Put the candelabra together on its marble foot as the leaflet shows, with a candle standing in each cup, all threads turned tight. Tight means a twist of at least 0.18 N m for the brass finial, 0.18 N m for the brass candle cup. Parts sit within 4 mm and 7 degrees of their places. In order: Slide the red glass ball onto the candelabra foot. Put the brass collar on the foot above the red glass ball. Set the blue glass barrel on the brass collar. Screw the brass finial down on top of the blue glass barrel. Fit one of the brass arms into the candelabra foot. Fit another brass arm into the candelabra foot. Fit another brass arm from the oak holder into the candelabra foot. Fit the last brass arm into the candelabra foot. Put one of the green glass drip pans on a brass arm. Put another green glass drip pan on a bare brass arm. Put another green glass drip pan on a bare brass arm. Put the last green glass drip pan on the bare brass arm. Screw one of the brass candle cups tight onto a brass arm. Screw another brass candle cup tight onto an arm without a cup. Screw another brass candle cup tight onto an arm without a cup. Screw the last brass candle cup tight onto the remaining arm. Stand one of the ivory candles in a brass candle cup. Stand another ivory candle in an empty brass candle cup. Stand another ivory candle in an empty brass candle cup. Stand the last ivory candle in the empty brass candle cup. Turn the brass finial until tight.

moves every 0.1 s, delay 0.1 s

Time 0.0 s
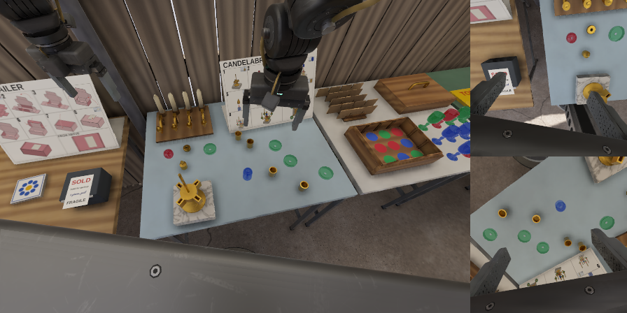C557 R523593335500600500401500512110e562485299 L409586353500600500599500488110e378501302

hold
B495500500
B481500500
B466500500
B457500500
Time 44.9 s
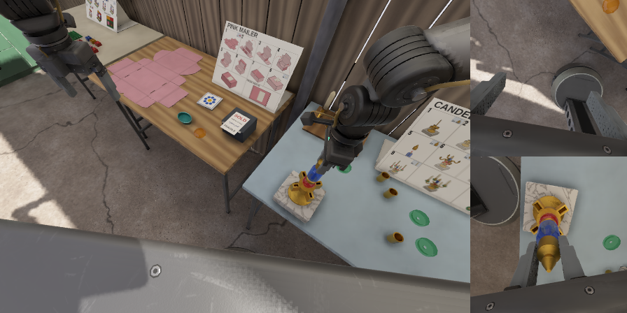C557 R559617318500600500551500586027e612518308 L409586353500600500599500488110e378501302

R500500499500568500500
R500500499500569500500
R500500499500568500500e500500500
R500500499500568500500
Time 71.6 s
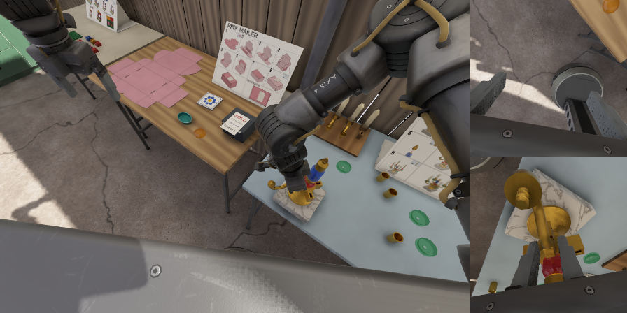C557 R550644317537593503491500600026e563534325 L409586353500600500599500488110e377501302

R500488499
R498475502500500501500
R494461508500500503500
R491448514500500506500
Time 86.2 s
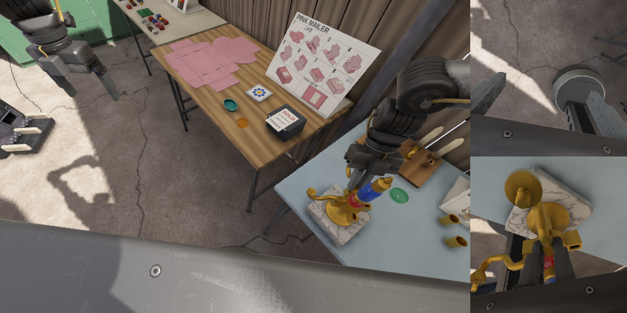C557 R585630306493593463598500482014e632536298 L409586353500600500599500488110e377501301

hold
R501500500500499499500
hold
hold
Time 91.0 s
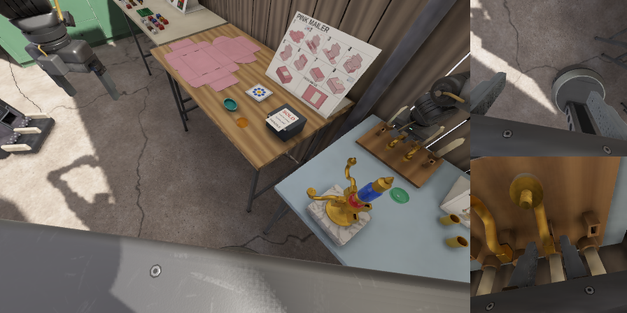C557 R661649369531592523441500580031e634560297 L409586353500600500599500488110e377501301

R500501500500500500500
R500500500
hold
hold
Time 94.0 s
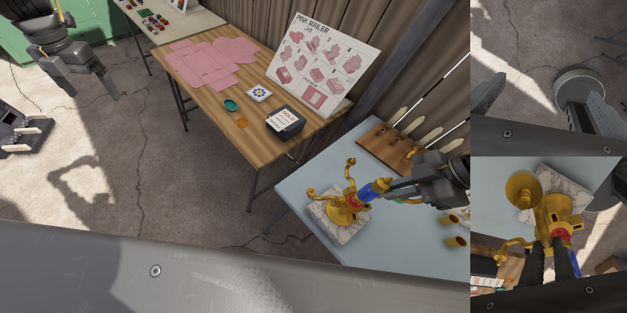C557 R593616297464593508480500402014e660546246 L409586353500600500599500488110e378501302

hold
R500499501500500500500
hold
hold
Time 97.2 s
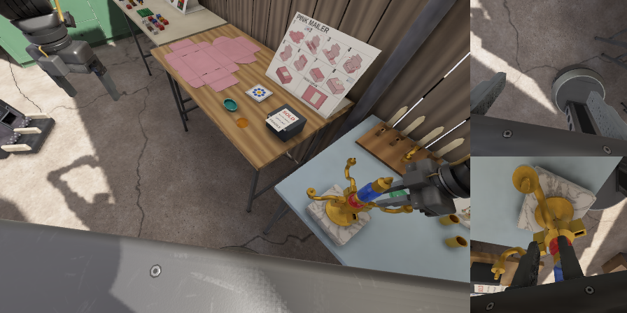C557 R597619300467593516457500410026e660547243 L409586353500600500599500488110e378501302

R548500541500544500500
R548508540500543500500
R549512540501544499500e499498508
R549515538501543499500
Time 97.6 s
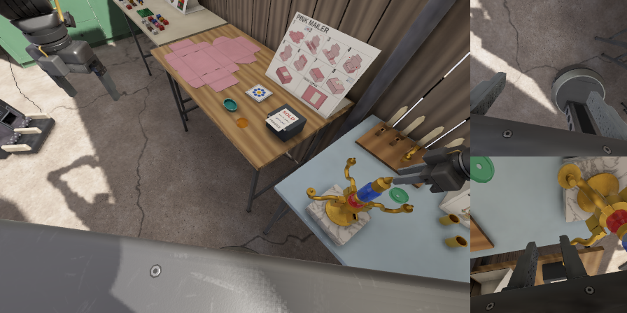C557 R614619315479593532415499448031e660548242 L409586353500600500599500488110e377501301

R548516537501543499500
R548517537501543499500
R548516537501544499500
R549516536501544499500e491496539
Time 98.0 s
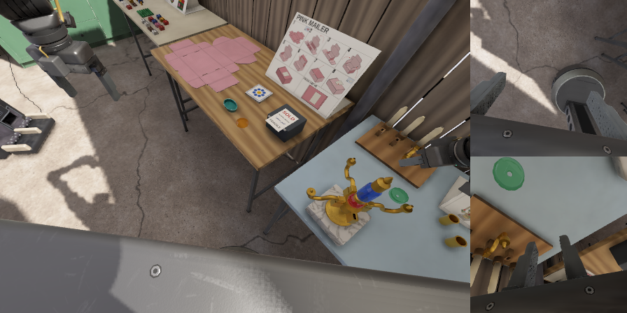C557 R633626330500592538400499502031e659548252 L409586353500600500599500488110e377501302

R549516535500544499500
R548516534500543499500
R545516532500541499500
R539514528501536499500
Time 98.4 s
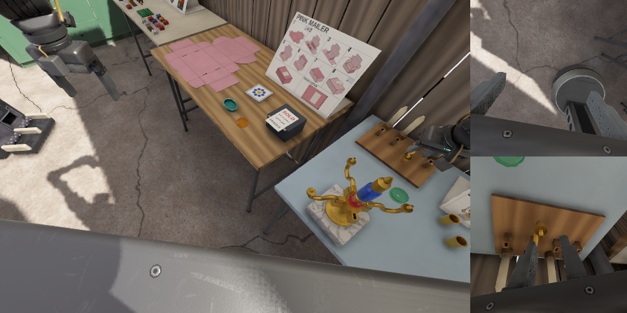C557 R651631343521593532417499556031e654547268 L409586353500600500599500488110e378501302

R530510522501528499500
R519506514500518499500
hold
R502501501500502499500
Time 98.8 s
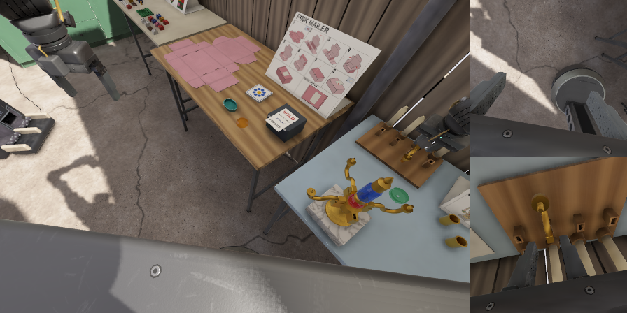C557 R662635350531592523441500580031e649549278 L409586353500600500599500488110e377501301

hold
hold
hold
hold
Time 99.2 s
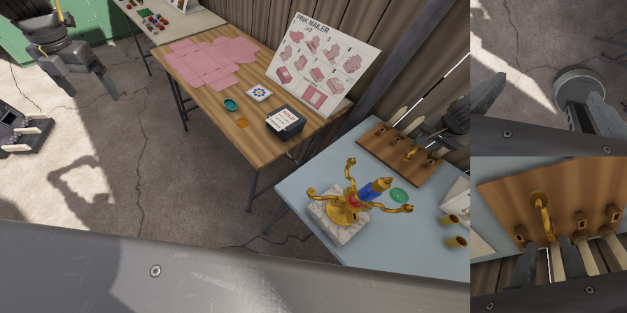C557 R662635350531592523441500581031e649549278 L409586353500600500599500488110e377501302

R500501500
hold
hold
hold
R507512506e496504509
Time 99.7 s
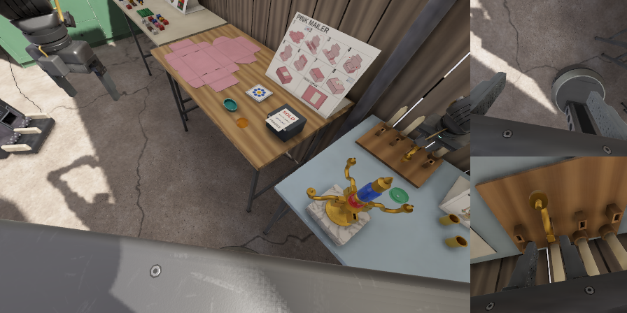C557 R662635350531592523441500581031e649549278 L409586353500600500599500488110e377501302

R514524511e493510515
R519533514
R519532514
R515524510
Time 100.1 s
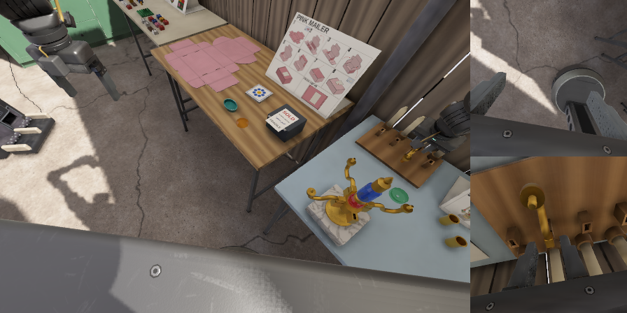C557 R668646355531592523441500581031e645554284 L409586353500600500599500488110e377501301

R510515506500500500469
R504506503
hold
hold
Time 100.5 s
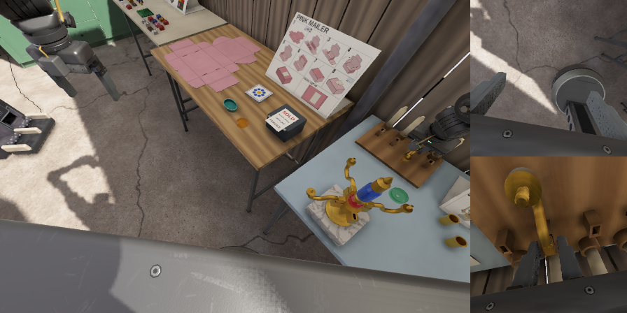C557 R671650357531592523441500581014e644557287 L409586353500600500599500488110e378501302

hold
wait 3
R499493500
R499486500
R500477500
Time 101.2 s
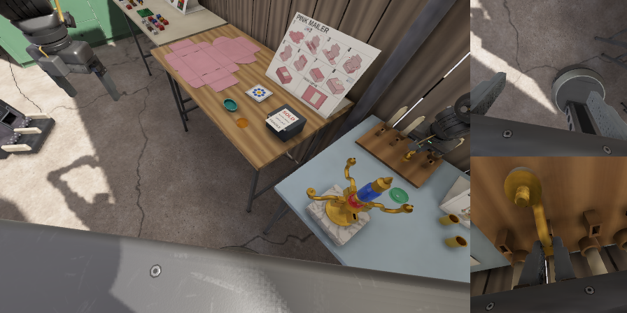C557 R670649356532592523441500581014e644556286 L409586353500600500599500488110e377501301

R498471500
R492465500
R483462500500498500500e503476495
R468467502500487500500
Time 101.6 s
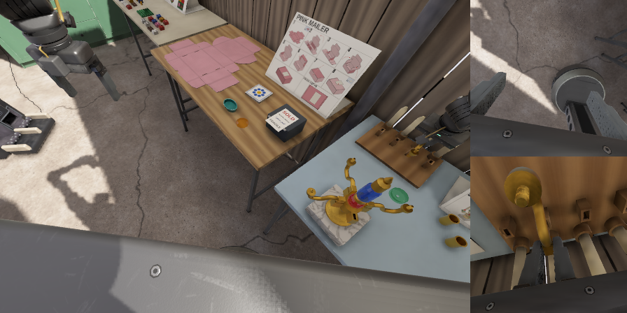C557 R669637357531592523441500581014e646550284 L409586353500600500599500488110e377501302

R455476503500475500500
R446488503500466500500
R443495503500463500500
R445501502499463500500e503497494
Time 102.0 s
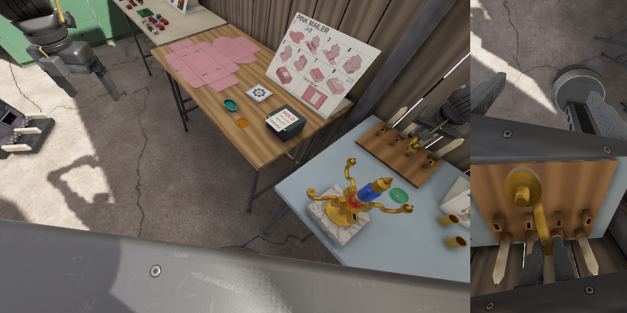C557 R652629358523592532418500557014e649545279 L409586353500600500599500488110e378501302

R449503502499467501500e501498498
R460504502499479501500e498498503
R471503501500491501500
R485502500
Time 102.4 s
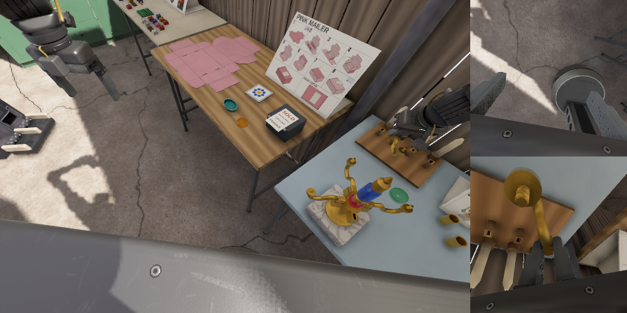C557 R634630358510592538403500524014e648545279 L409586353500600500599500488110e378501302

hold
hold
hold
B500500498
R500499500 B500500490
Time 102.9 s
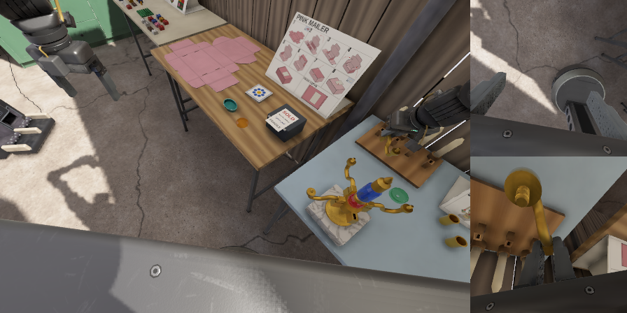C557 R632631358509592538403500524014e648545279 L409586353500600500599500488110e377501302

B500500478
R501500499 L501500500 B500500466
R502500498 B500500455
R502500498 L502499500 B500500445
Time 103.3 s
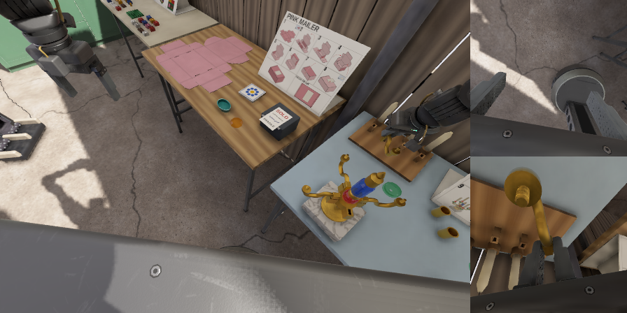C557 R632631358510592538403500524014e649545277 L409586353500600500599500488110e379501304

B500500436
R501499499 L501499500 B500500429
L501500500 B500500423
B500500419
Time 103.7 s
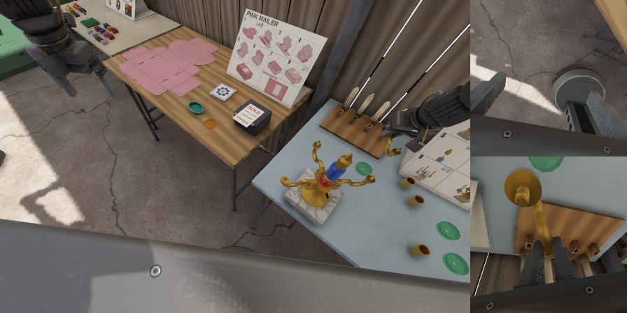C557 R632631358509592538403500524014e650545275 L409586353500600500599500488110e380501305

B500500417
R500499499 B500500415
B500500417
B500500420
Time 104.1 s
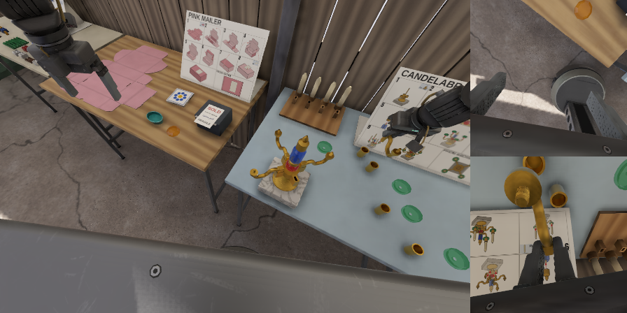C557 R632631358509592538403500524014e650545274 L409586353500600500599500488110e380501305

B500500423
B500500430
R499499500 B500500437
B500500446
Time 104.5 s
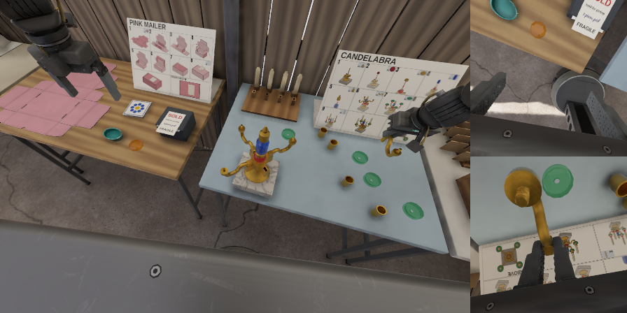C557 R632631358509592538403500524014e649545275 L409586353500600500599500488110e379501304

B500500457
R498499500 L498500499 B500500467
R498499501 B500500479
B499500490
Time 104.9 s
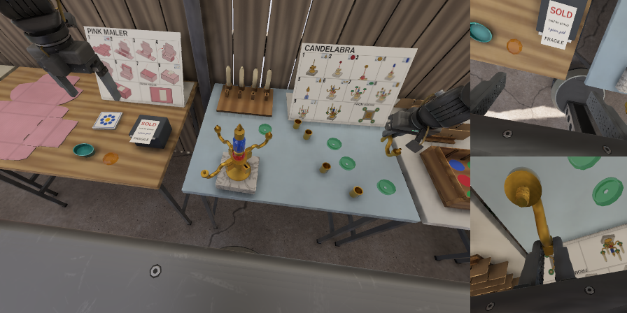C557 R632631358509592538403500524014e648545278 L409586353500600500599500488110e378501302

R498499501 L498500499 B493500498
L498500499 B482500500
B475500500
B479500500
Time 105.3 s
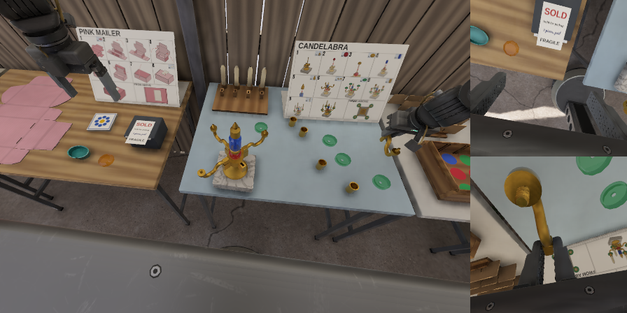C557 R632631358509592537403500524014e648545277 L409587353500600499599500488110e377501299

hold
hold
hold
hold
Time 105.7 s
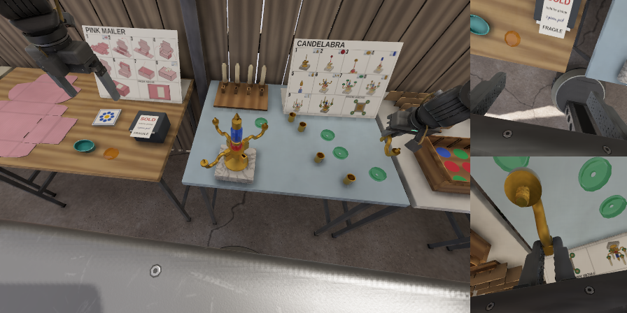C557 R632631359509592538403500524014e648545280 L409586353500600500599500488110e377501302

hold
hold
hold
hold
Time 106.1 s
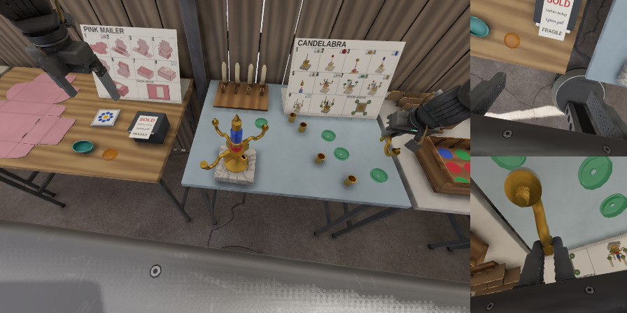C557 R632630359509592538403500524014e648545280 L409586353500600500599500488110e378501302

hold
hold
hold
R485497496500497500500
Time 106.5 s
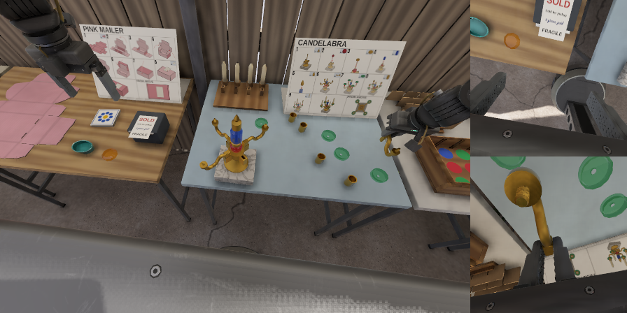C557 R632631358509592538403500524014e648545279 L409586353500600500599500488110e377501301

R468496495500493500500
R447493492499489500500
R435491489499487500500e489490516
R427490487499486500500
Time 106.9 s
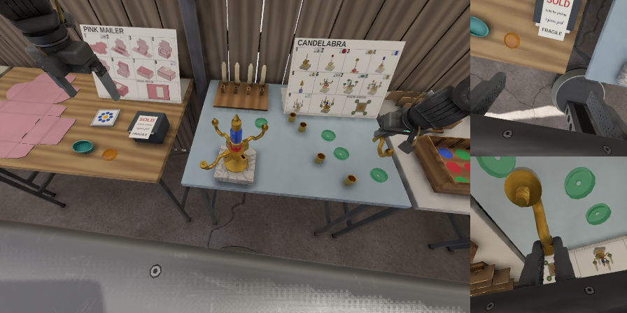C557 R618629356506592538401500514014e645543283 L409586353500600500599500488110e377501301

R426490487499485500500
R426491487499485500500
R427491487499485501500e472489532
R426491487499485501500e466487535
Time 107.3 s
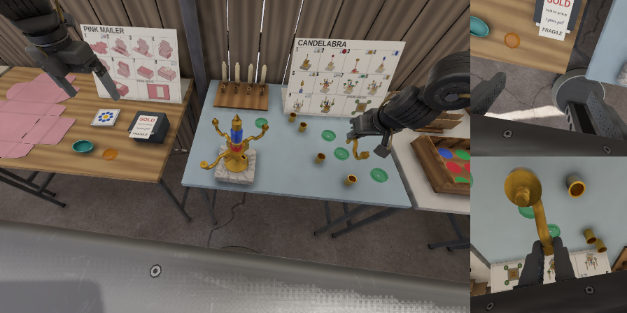C557 R590626351499592538400501495014e637540294 L409586353500600500599500488110e377501302

R426490487499485500500e462486536
R427490487500485500500e457489536
R427490487500485500500e453488535
R427490487499485500500e447488534
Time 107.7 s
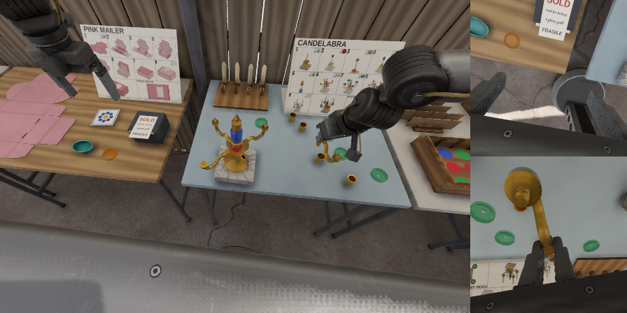C557 R562622346491592537403500476014e621535308 L409586353500600500599500488110e378501302

R426491487499484500500e445488531
R427491487499485500500e443489527
R427491486499485500500e441492524
R429490486499485500500e440491519
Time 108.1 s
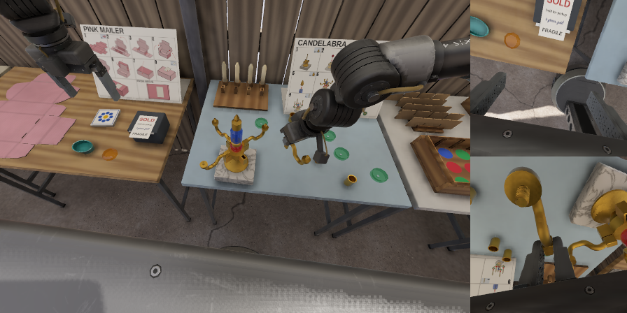C557 R534619341484593534410500457014e599531319 L409586353500600500599500488110e378501301

R432491487500486500500e441492515
R445493489500489500500e453494510
R459494492500492501500e466497506
R479497496500495501500
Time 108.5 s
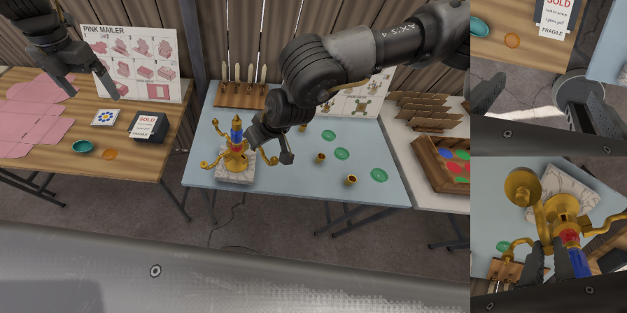C557 R511616337479593530418501442014e580529323 L409586353500600500599500488110e378501302

R493498498
hold
R501499500
hold
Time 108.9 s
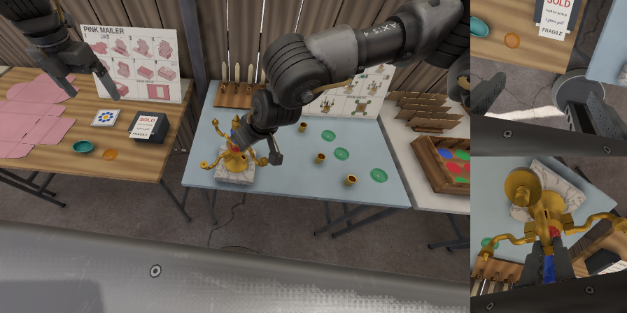C557 R507616336478593530420500440014e578529323 L409586353500600500599500488110e377501302

R500505500
R500515500
R501521500
R501520500
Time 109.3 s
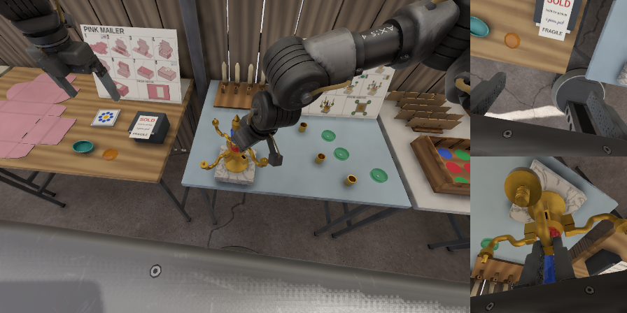C557 R507619336478593530420500440014e578533325 L409586353500600500599500488110e378501302

R501514500
R500511500
R500511500
R500515499
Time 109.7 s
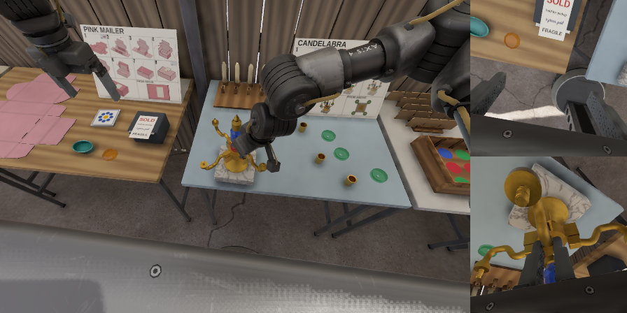C557 R507625336478593530420500440014e578537325 L409586353500600500599500488110e378501302

R500516500
R500513500
R501508500
hold
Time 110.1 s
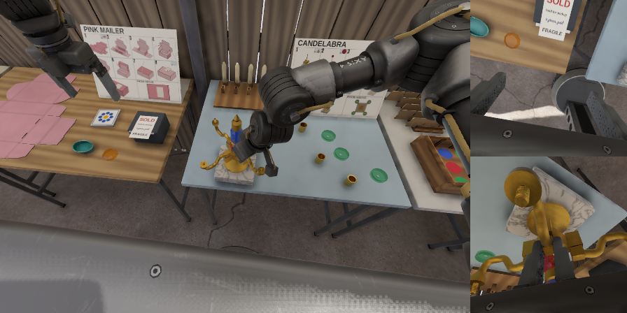C557 R507630336478593530420500440014e577542326 L409587353500600500599500488110e377501301

hold
hold
hold
R500500500499500500512
hold
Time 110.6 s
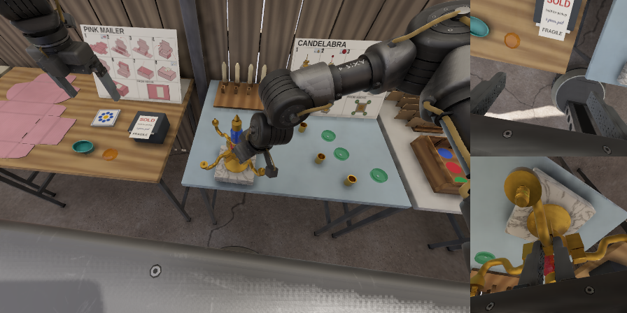C557 R507631336477593529420500440014e578542326 L409587353500600500599500488110e378501302

hold
hold
hold
hold
R500496499
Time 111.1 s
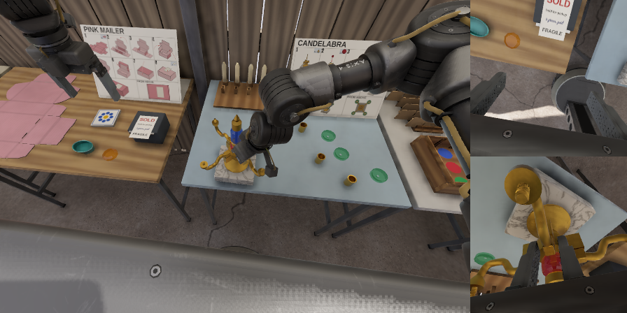C557 R507631336477593529420499440026e578542326 L409587353500600500599500488110e378501302

R500489500
R500477499499494498500e502479497
R500466499497482496500e508470494
R501457499494470494540e510461490
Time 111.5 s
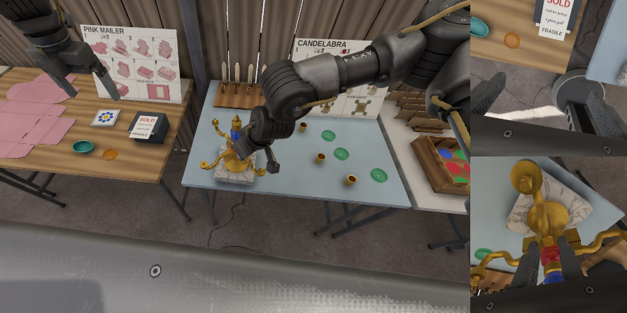C557 R507624336477594526426500433026e579536325 L409587353500600500599500488110e378501302

R502450502493462492540e507458488
R506449510494459490540
R510453520495458488540
R515467532496458487528
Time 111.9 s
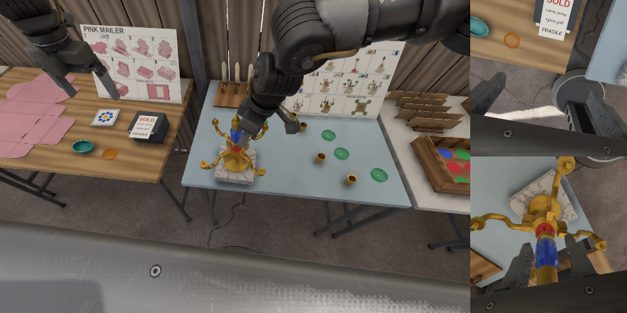C557 R509605340481598507469501405058e579520321 L409586353500600500599500488110e377501302

R519484542498458487500
R521501549500458488500e460488498
R522512552502457488500e454495499
R522520552504457488500
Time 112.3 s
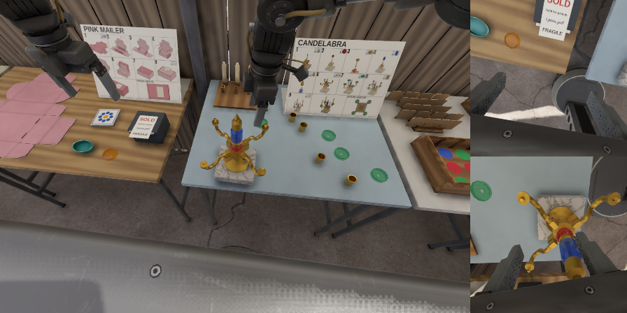C557 R516602357496600499524500403072e565514319 L409586353500600500599500488110e378501301

R521524550506457488500
R520527550508457489500e473526508
R519530550509456490500e485537512
R518534548510457491500e500542513
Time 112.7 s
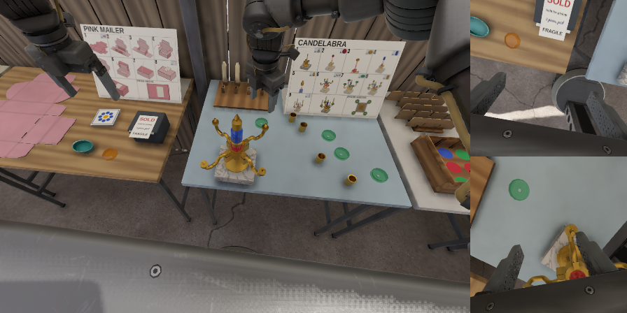C557 R524611376508599509572500431072e554522322 L409586353500600500599500488110e378501302

R517538545511457493500e510543513
R514543541513457494500e520539511
R511546536513458496500e526536509
R507549529513458498500e532535507
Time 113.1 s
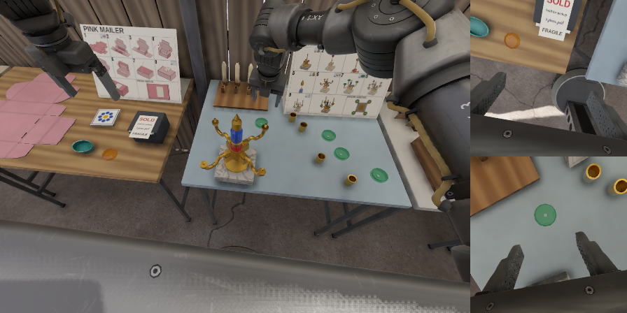C557 R529626392506596527598500480072e559537326 L409586353500600500599500488110e378501301

R504551522513459500500e538538505
R501547514512464501500e536538503
R499537507509473502500
R498523502506483502500
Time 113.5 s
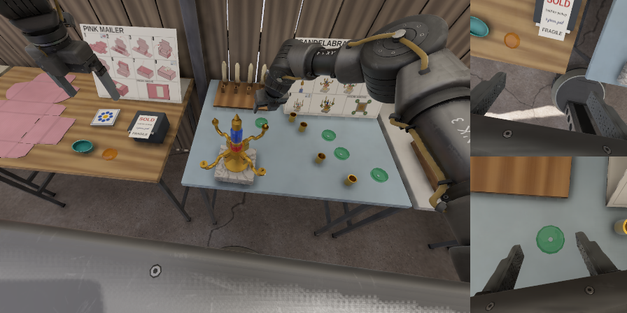C557 R530643399490591540596499527072e570550327 L409586353500600500599500488110e377501301

R499512499503491501500
hold
hold
hold
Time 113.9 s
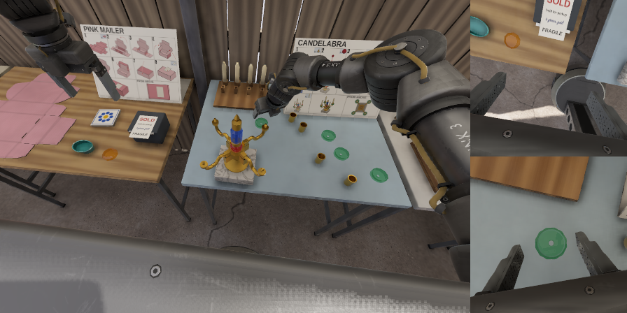C557 R530646399486590541594499534072e572552327 L409586353500600500599500488110e378501301

hold
hold
R500512500
R500523500e498524500
R500532499e497531499
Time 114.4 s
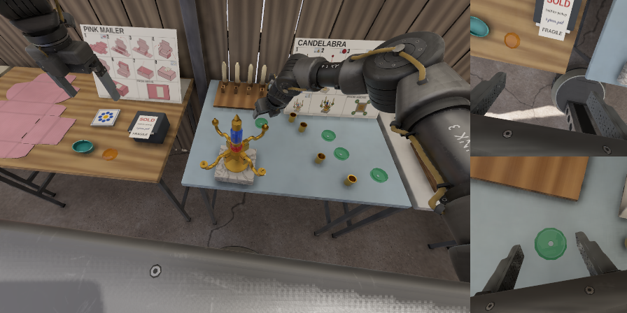C557 R530650399486590541594499534072e572556327 L409586353500600500599500488110e378501302

R500530500
R500524500
R499515500500500500460
R500507499500500500460
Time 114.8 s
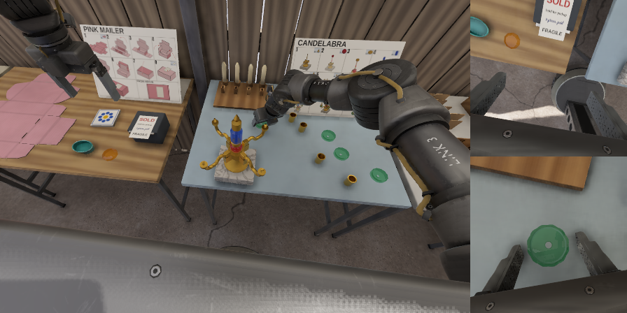C557 R530660399486590541594500534068e570564326 L409586353500600500599500488110e377501301

R500503499500500500460
R501501500500500500460
R500501500500500500490
R500501500500500500490
R500501500500500500490
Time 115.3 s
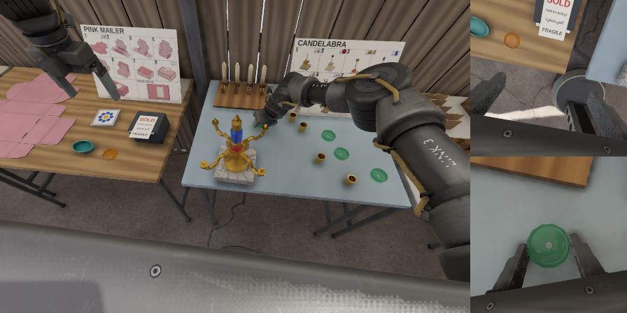C557 R530660399485590541594500534055e570565326 L409586353500600500599500488110e378501302

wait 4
R492494500500495500500
R481485499500488500500
R467472497500479500500
R459463493500473500500
R455457488500469500500
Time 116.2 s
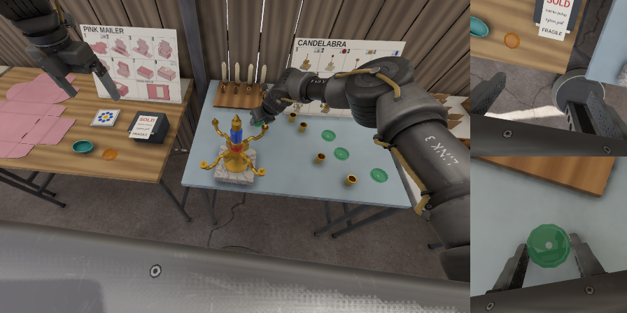C557 R521654398478590537586500551055e567559327 L409586353500600500599500488110e377501301

R457454483500468500500e494470502
R462455477500468500500
R466455472499468501500
R470454466499467500500
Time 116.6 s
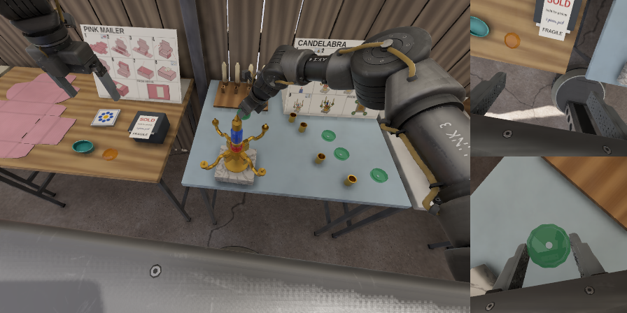C557 R506637391465590526558499582055e565546327 L409586353500600500599500488110e378501302

R475455461499468500500
R480457458500469500500
R486462459500472500500
R491470467499477500500
